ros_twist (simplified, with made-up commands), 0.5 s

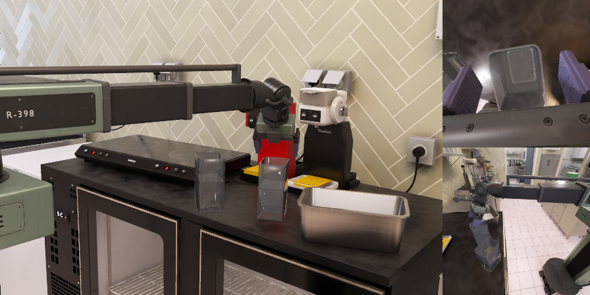R 857 -100 195, 45 21 -87, 43 -90 0, 94. Base. Camera -278 -850 478, 75 63 -21, 65 -76 2

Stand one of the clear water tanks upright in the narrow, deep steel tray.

twist: {linear: {x: 0.000, y: 0.000, z: -0.105}, angular: {x: -0.01, y: 0.02, z: 0.00}}
gripper: {position: 0.094}
cmd_vel: {linear: {x: 0.000, y: 0.000}, angular: {z: 0.000}}
